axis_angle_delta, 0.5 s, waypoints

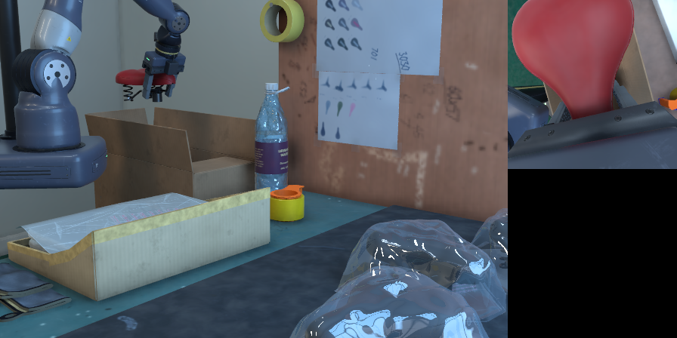R 286 330 1025, -26 30 -92, 75 66 0, 68. Camera 461 -1511 1186, 5 98 -21, 100 -5 -1

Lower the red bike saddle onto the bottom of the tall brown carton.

position: 0.0 -0.2 -19.8; rotation: 0.77 0.63 -0.01 0.4; gripper: 5.8
